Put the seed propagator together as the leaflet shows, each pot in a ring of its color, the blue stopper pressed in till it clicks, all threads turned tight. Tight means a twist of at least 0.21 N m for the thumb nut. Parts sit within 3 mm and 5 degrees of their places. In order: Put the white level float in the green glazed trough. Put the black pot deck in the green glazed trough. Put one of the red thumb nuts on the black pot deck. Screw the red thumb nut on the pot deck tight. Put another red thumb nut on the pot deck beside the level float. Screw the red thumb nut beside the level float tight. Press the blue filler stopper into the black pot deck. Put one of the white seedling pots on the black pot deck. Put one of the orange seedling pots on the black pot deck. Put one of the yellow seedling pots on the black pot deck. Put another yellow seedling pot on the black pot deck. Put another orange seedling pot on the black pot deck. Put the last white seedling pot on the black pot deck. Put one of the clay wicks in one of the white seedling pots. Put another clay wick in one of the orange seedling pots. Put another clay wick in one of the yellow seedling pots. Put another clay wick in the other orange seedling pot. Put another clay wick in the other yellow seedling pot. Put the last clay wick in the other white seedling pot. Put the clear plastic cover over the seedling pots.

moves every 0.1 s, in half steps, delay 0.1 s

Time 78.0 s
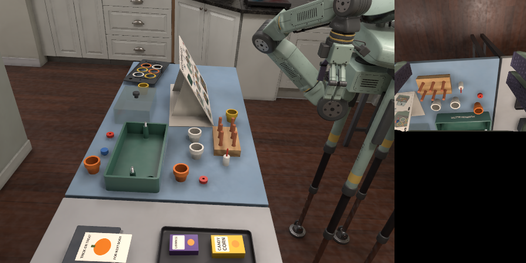C534 R600594462500600500491500400120e568577535

hold
R500494500
R500482500e500482500
R500466500e500464500
R500452500e500454500
R500448500e502454498
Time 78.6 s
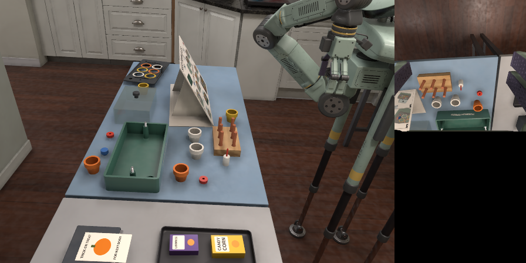C534 R600588462500600500491500400120e569573534

R500450500e502454498
R500458500e500458500
R500464500e498460502
R500480500e496470503
hold
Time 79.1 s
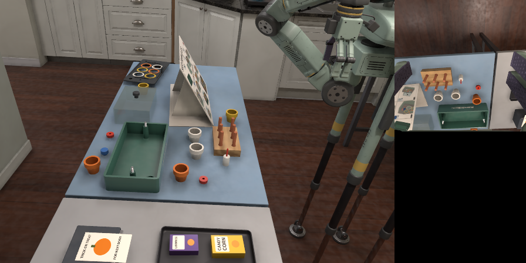C534 R600576462500600500491500400120e569561534

R500500500
hold
hold
hold
R482518502500500500460
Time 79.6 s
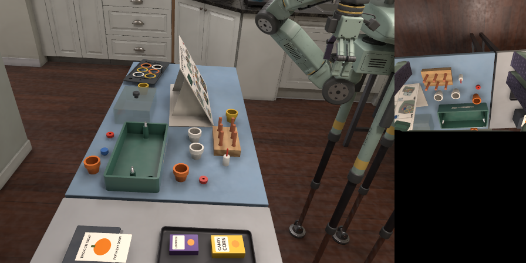C534 R600576462500600500491500400120e568559535

R460538504500500500460
R440556506500500500460
R430568506500500500460
R424574505500500500460
R424576505500500500460e488546539
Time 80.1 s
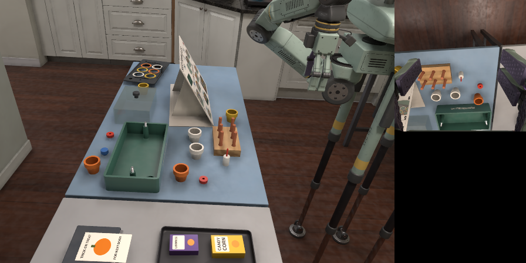C534 R586590464501600500491500400096e563569539

R424576505500500502460e501530547
R424572507498500502460e507522545
R424574507498500502460e508520539
R422574508500500502460e500530529
R422576506e492540522
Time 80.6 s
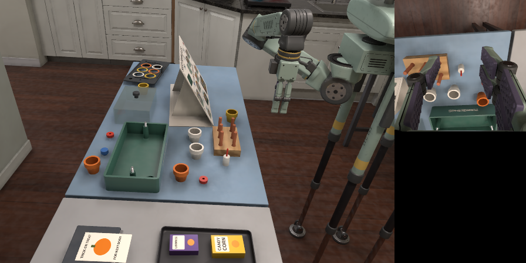C534 R565611465500600500491500400050e561579549

R421576504e500520522
R422574506e504512520
R422574508498500502500
R424572505
R425570505
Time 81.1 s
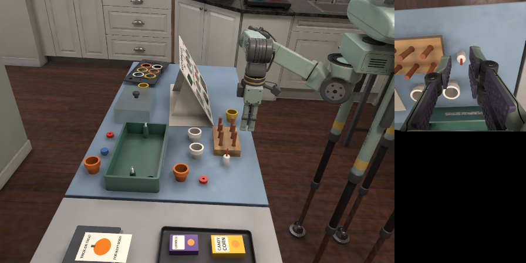C534 R544631467501600500491500400024e560587554

R436560505
R454542505
R476520503
hold
R500500498
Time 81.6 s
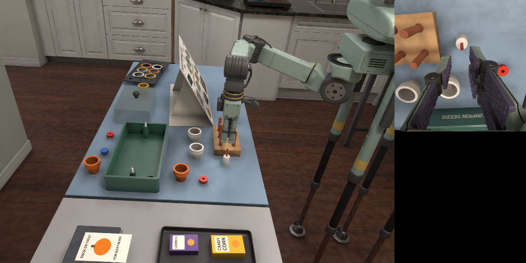C534 R532643468500600500491500400024e558595553

hold
hold
R500498500
hold
hold
R500514498
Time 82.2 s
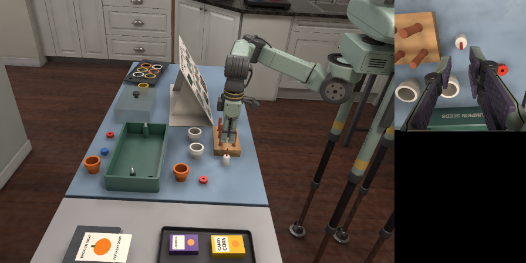C534 R532643468500600500491500400024e558595553

R498532498
R498546498
R498552498
R500546500
R500534500500500500476
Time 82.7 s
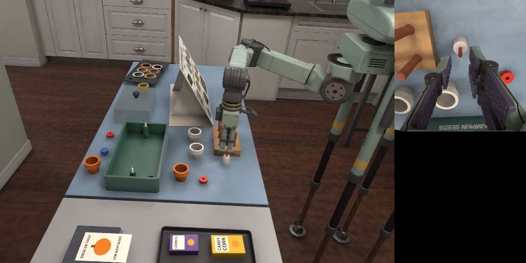C534 R531653467500600500491500400024e557599554

R500518500
R500508500
hold
hold
hold
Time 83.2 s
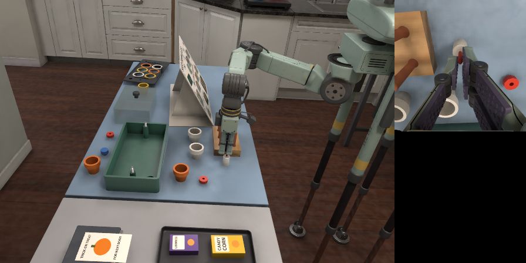C534 R531657467500600500491500400005e557602554

hold
hold
R501478494
R501456485
R502448461
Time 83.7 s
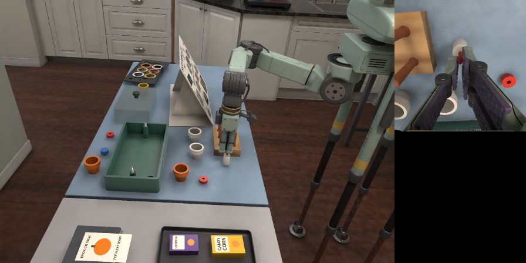C534 R531654466500600500491500400004e556601554

R505450434500498500500
R505454415500496500500
R506456401500496500500
R508460396500496500500
R507462394
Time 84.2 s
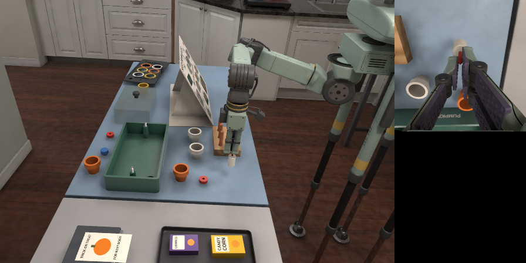C534 R533641446501600501494501400004e552593536

R507464394498496502500
R506466399498496502500
R506472419
R504478440498498500500
R500490469
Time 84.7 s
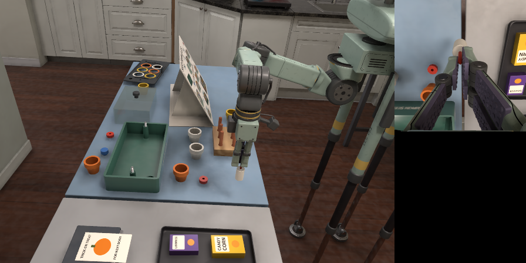C534 R535632420500600501496501400004e551588508

R500498490
hold
hold
hold
B506497500
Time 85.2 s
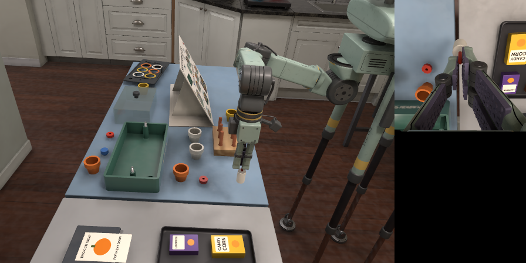C534 R535631418500600500497500400004e552588505

B516491499
B528484498
B538478498
B546473498
B550470498
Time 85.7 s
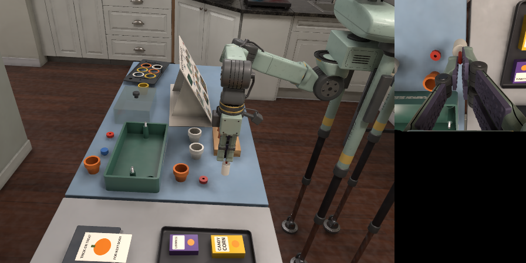C534 R522631427500600500497500400004e541588512

B554468497
B553469497
B551470497
B547473498
B540477498
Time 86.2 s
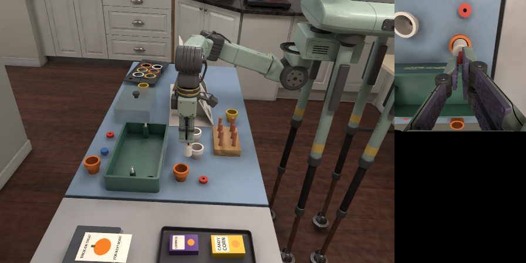C534 R494631449500600500495500400004e514588533

B530482498
B521488499
B509495500
hold
hold
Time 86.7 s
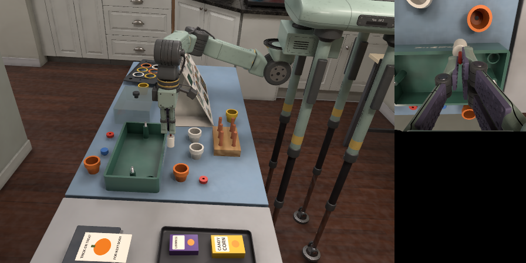C534 R482631457501600500495500400004e500588544

hold
hold
hold
hold
R489500484
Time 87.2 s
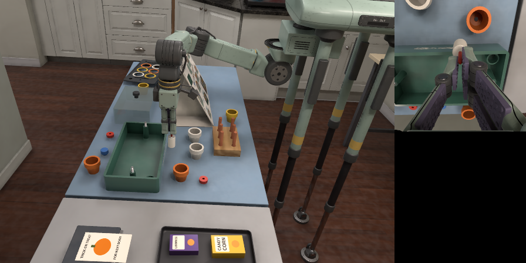C534 R483631457500600500495500400004e501588544

R477500466
R465502448500498500500
R455502438
R452506432500498502500
R457512437499496504500
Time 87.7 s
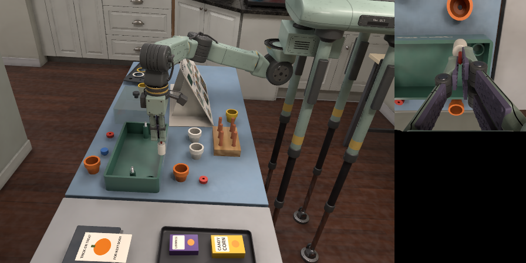C534 R474631445501600500496500400004e503589530

R468520451
R478524470
R489518486
hold
R500500502500500500500
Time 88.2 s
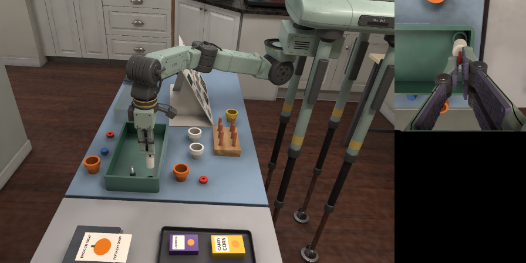C534 R468636436500600500498500400004e508592515

hold
R500500500
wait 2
R498522500
R496544499
R496556499
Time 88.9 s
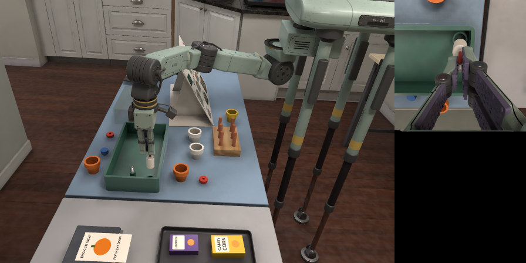C534 R468637436500600500498500400004e507593516

R498552498
R500544500
R500534500
R500534502
R500534500
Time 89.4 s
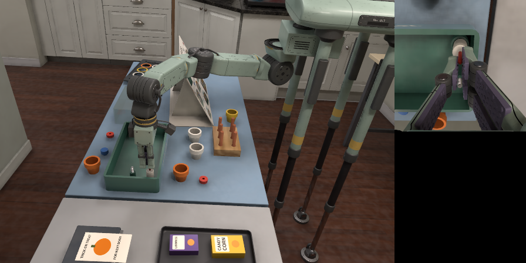C534 R467650436500600500498500400004e505599517

R500522500
R500508500
hold
hold
R500500500500500500510
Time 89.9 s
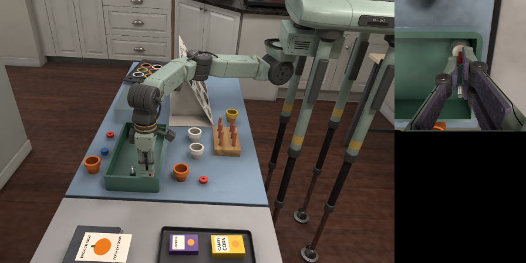C534 R467655436500600500498500400004e504602518

hold
hold
hold
R500484500
R500460500
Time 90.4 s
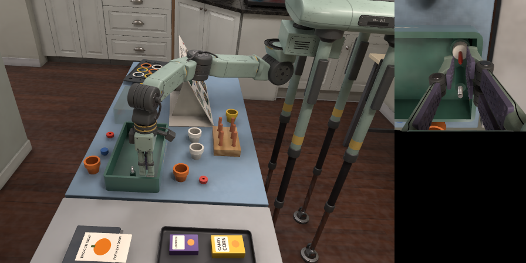C534 R467655436500600500498500400016e504602518

R501438506500500500510
R499432516500502500500
R496432531500508500500
R498432549500512500500
R497436568502516500500
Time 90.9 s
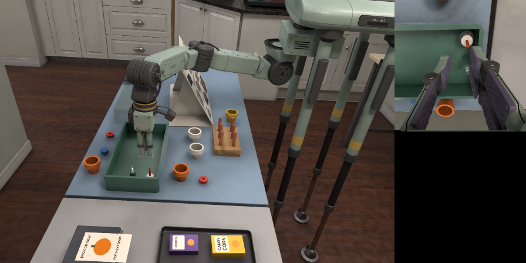C534 R467638441500600500494500400026e505594521

R495438585502518498500
R495444595500520498500
R495452597500522498500
R494454601502522498500
R494454603502522498500
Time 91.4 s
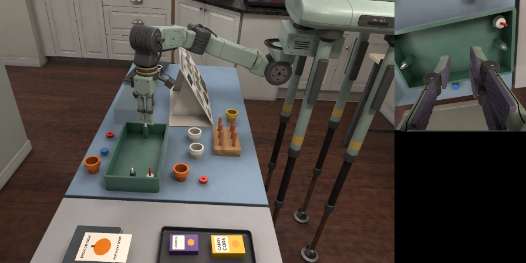C534 R465623465500600500476500403026e502585542

R494454603500524500500
R494456603502524500500
R492458604502524498500
R491462606502524498500
R491468608502522498500
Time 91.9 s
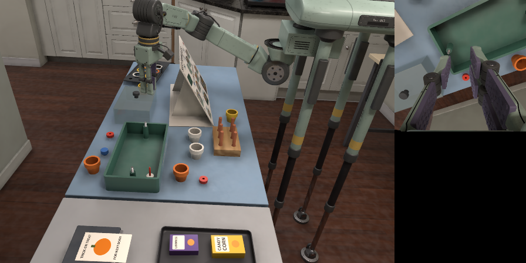C534 R464610493500600500455500411026e505578566

R491472606500524500500
R489478606500524500500
R486482611502524498500
R485488609502524498500
R483494609500526500500
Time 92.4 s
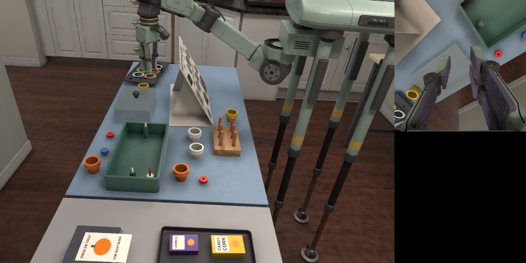C534 R461604523500600500437500423026e512576587

R484498611500524500500
R483500609502524500500
R483500608502524500500
R483500609502524500500
R482500612500526500500
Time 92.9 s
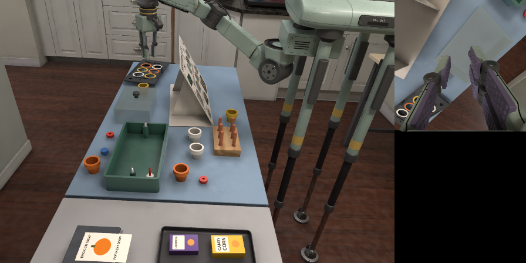C534 R456603553500600500420500439026e521577603

R482502612500526500500
R483502609502524500500
R485504607502524500500
R487508609502524500500
R491514608500524500500
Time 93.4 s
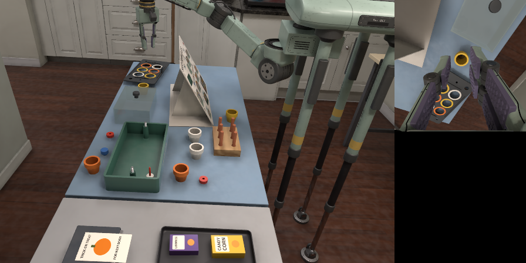C534 R451604583500600500408500460026e529578612

R495522605500524500500
R497528605502524502500
R502534602502522502500
R508540598500522500500
R510548598500522500500
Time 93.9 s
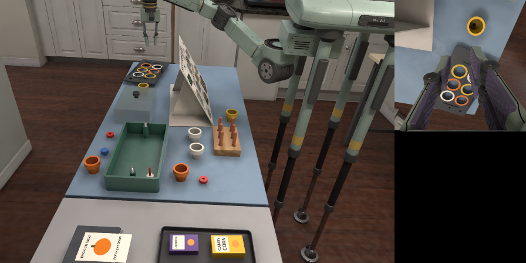C534 R451611612500600499402500481026e534582619

R514556597502522500500
R517556593502520500500
R519558592500520502500
R518560590500520502500
R518562588502520500500
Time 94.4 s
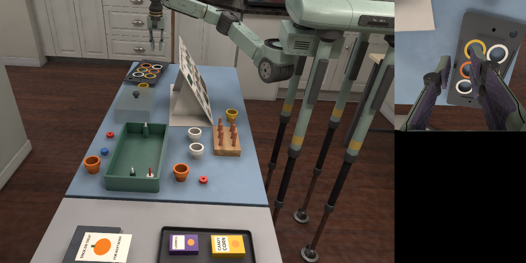C534 R455627638500600499400500501026e541590627

R515566583502520500500
R517572582500518500500
R513572565500514500500
R506562540502510502500
R502540518502504502500
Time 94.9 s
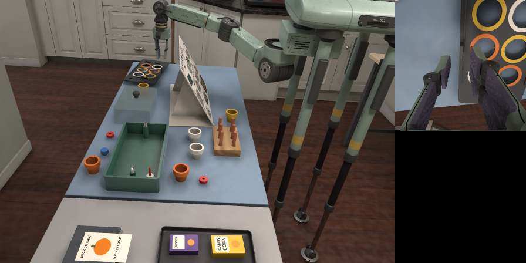C534 R459645658501600499402501517026e543599631

R502518508
hold
hold
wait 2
R500516498
R498532498
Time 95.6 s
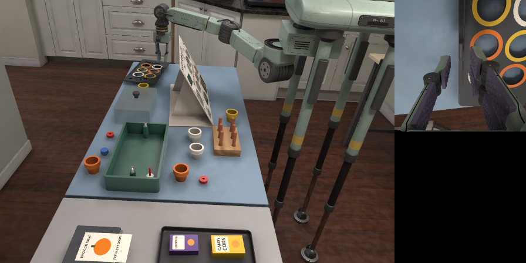C534 R459649660500600500402500518026e544602632

R498548498
R498556498500502500500
R500550498
R500536500500500500474
R500518500
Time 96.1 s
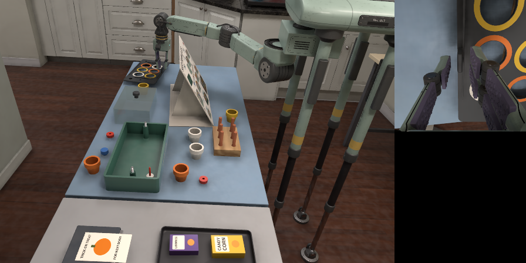C534 R459661660500600500402500519026e545607633

R500506500
R500502500
hold
hold
R496478493
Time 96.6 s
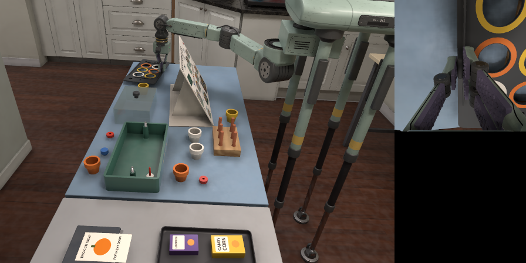C534 R459663660500600500402500519007e545609633

R495458485500504500500
R489450466500512500500
R482456451500518502500
R478464441500520502500
R479468439500520500500
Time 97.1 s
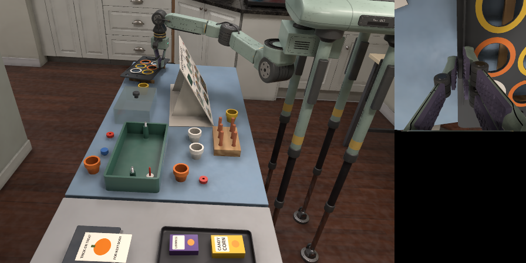C534 R456655653500600500404500527006e544604632

R477472435500520500500
R474474434500522502500
R477476435498520502500
R479478435498520500500
R479480435500520500500
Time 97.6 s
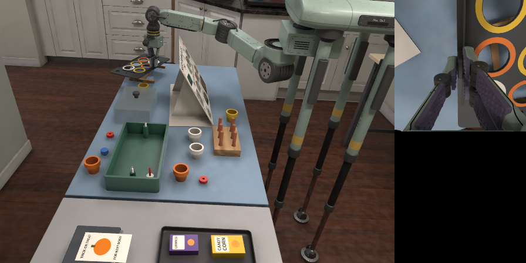C534 R450647633500600500412500547006e538599628

R476478433500522502500
R476476431500522502500
R477478435500520502500
R477480435500520502500
R476478433498520502500
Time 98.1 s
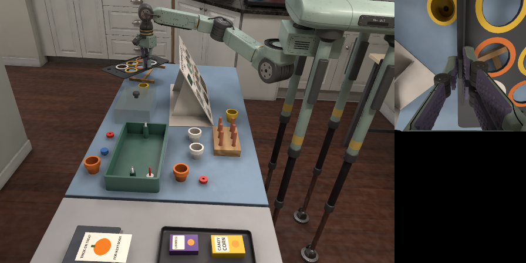C534 R444642617500600500422500563006e533596623

R477478435500520502500
R479480435500520500500
R480482431500520500500
R480482433500520502500
R482480430500522502500
